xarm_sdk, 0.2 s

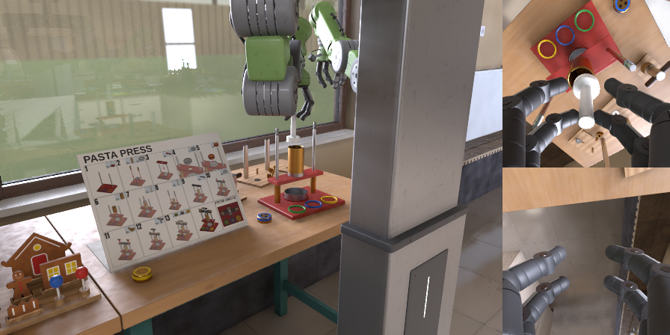R 533 -513 378, -2 -27 -96, 100 -8 0, 39, tips 18 -28 147, 18 27 147, -18 27 146, -18 -27 146. L 413 -195 303, 1 1 -100, 64 77 1, 36, tips 19 25 146, 18 -26 146, -18 -14 144, -18 15 143. Base. Camera -515 693 509, 76 -58 -28, -61 -79 -2
right.set_servo_cartesian([532.7, -512.9, 378.0, 179.9, 15.5, 85.3])
right.set_gripper_position(263)
right.move_thumb(18.4, -27.6, 146.7)
right.move_index(18.4, 27.4, 146.8)
right.move_middle(-18.4, 26.9, 146.3)
right.move_ring(-18.4, -27.0, 146.5)
left.set_servo_cartesian([413.0, -194.8, 303.2, 179.3, 0.1, 140.5])
left.set_gripper_position(240)
left.move_thumb(18.8, 25.5, 146.4)
left.move_index(18.4, -26.1, 146.3)
left.move_middle(-18.4, -14.1, 143.5)
left.move_ring(-18.4, 14.7, 143.4)
base.move(0.0, 0.0, 0.0)

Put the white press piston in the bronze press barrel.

right.set_servo_cartesian([533.1, -512.5, 378.2, 179.8, 15.5, 85.3])
right.set_gripper_position(262)
right.move_thumb(18.4, -27.5, 146.8)
right.move_index(18.4, 27.3, 146.8)
right.move_middle(-18.4, 27.3, 147.1)
right.move_ring(-18.4, -26.6, 146.6)
left.set_servo_cartesian([407.2, -200.7, 298.9, 179.8, 0.1, 140.4])
left.set_gripper_position(242)
left.move_thumb(18.8, 25.6, 146.4)
left.move_index(18.4, -26.4, 146.4)
left.move_middle(-18.4, -0.6, 137.7)
left.move_ring(-18.4, 1.2, 137.7)
